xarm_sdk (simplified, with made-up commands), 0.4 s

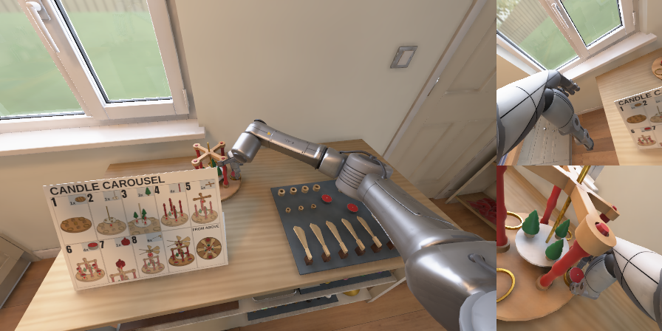R 736 -54 824, 2 -2 -100, 99 17 2, 20, tips 15 26 134, 16 75 135, 7 49 67, -11 47 60. L 455 482 1227, 0 -1 -100, -97 -26 0, 104, tips 9 10 133, 25 -112 135, 6 -113 135, -11 -113 131. Base. Camera 138 -12 1388, 74 -12 -66, -16 -99 0
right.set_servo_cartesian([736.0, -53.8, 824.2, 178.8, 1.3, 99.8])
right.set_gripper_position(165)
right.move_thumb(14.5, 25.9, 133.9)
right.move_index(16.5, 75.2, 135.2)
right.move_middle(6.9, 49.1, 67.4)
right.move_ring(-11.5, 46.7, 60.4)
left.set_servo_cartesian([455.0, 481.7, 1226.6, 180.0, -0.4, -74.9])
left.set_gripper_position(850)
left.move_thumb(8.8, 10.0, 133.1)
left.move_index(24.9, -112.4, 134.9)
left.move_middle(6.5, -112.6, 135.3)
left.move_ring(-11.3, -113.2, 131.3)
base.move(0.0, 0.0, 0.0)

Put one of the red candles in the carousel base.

right.set_servo_cartesian([736.0, -53.9, 822.2, 178.7, 1.2, 99.8])
right.set_gripper_position(42)
right.move_thumb(14.5, 34.7, 132.0)
right.move_index(17.3, 67.4, 133.8)
right.move_middle(6.9, 49.1, 67.3)
right.move_ring(-11.5, 46.8, 60.5)
left.set_servo_cartesian([455.1, 481.8, 1226.5, 180.0, -0.4, -74.9])
base.move(-0.2, 0.0, 0.0)
